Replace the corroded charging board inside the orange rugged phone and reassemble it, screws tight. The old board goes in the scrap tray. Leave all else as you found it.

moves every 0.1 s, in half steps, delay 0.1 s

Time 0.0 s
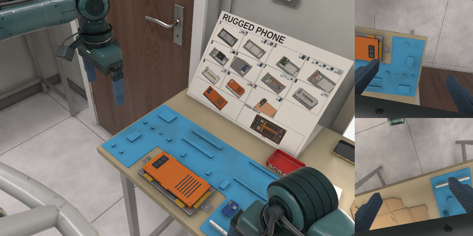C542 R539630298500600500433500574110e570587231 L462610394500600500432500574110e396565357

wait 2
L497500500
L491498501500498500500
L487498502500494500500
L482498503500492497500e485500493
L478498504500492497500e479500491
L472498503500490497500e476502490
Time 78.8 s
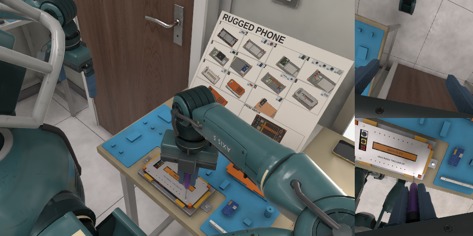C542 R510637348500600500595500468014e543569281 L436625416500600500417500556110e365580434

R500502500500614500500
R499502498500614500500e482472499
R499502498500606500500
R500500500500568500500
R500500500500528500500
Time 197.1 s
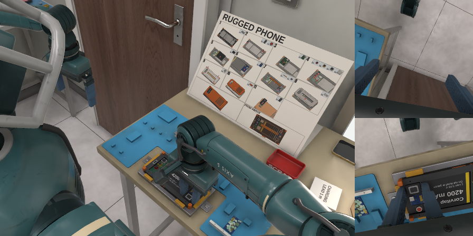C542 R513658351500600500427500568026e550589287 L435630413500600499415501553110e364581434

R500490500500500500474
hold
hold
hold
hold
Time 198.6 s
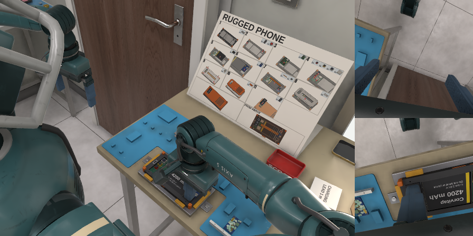C542 R513658351500600500427500568000e550588287 L435630412500600499415501553110e364581434

R502474513500506500500
R504486526500514500500
R509496546500524500500
R512500561500530500520
R514500569502534499500
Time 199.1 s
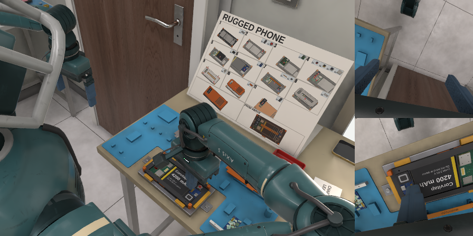C542 R514654358500600499436500577000e550586292 L435630413500600499415501553110e364581434

R515500571502536499500
R514500569500536500500e487494557
R511500566500534500500e485492553
R510506555502528499500
R508512539502528499500
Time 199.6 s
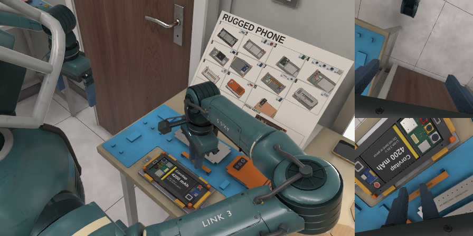C542 R518655376500600499464501593020e547585307 L435630413500600499415501553110e364581434

R506510518502552499500
R502504506500578500500
R500500500500592500500e496486501
R500500500502596499500
R500500500502594499500
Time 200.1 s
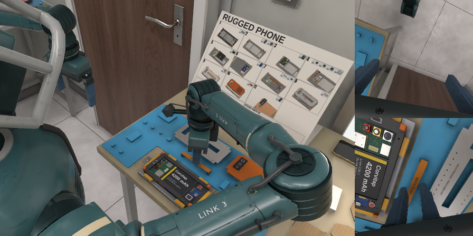C542 R519656380500600499524501597020e545585312 L435630413500600499415501553110e364581434

R500500500501588502500
R500500500501558502500
R500500500500522500500
hold
hold
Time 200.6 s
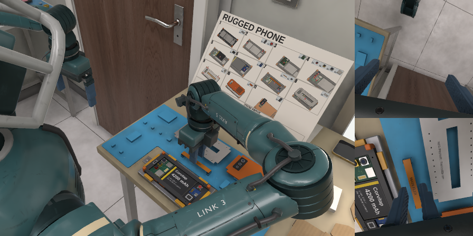C542 R519656380500600500568501573020e545583311 L435630413500600498415501553110e364581434

R499512498500500500500
R499522498500502500500
R499524498
R500514500e498498504
R500506500e498496501
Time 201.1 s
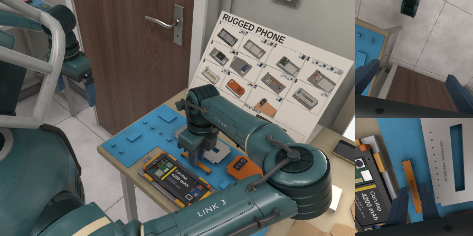C542 R519660379500600499569501572020e545584312 L435630413500600498415501553110e364581434

hold
hold
hold
R500500500500500500494
hold
R500500500500500500494
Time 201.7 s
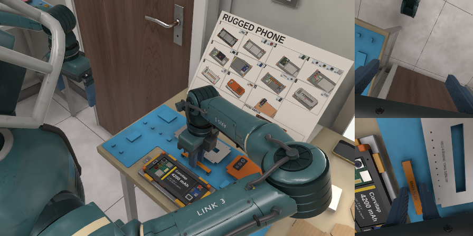C542 R519660379500600500569501572016e545584312 L435630413500600498415501553110e364581434

R500500500500500500495
hold
R500500500500500500496
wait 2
R500492500
R500480500
R495472494
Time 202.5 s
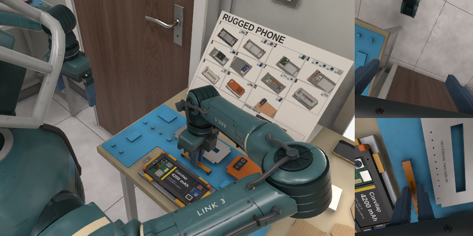C542 R519660379500600500569501572011e545584312 L435630413500600498415501553110e364581434

R486474481
R476482468
R470490460
R467496455
R465500452498498501500
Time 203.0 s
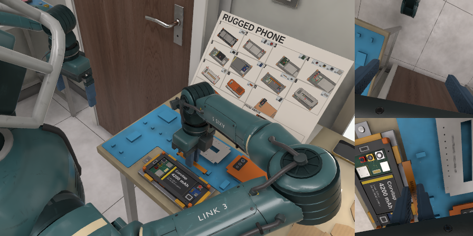C542 R515655375500600500569500572011e545580307 L435630413500600498415501553110e364581434

R467504458
R474510467e500494490
R486512481
hold
R499502498500500500500
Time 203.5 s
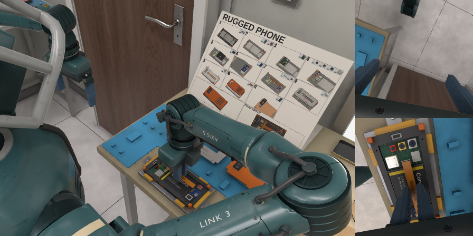C542 R507656364500600499568501573011e546579303 L435630413500600498415501553110e364581434

hold
hold
R500504500
R500510500
R500512500
